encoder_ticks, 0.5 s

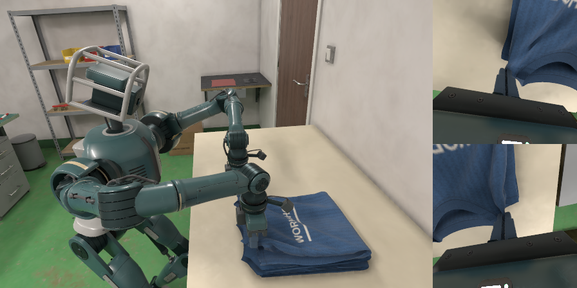R joints 113 24 -113 78 -67 82 -155, 535 -133 897, 0 0 -100, 39 -92 1, 4. L joints 114 25 -106 100 -71 82 -87, 436 72 897, 1 2 -100, 38 -92 -2, 2. Torso joints 257. Base. Camera 654 -660 1467, -33 83 -44, 94 35 -6
3335,2326,757,2937,1287,2982,279,4,3340,2331,843,3185,1243,2984,1060,2,257,0,0,2048

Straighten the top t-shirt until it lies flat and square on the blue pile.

3323,2333,752,2947,1276,2968,282,3,3326,2326,836,3191,1228,2970,1070,0,257,0,0,2048
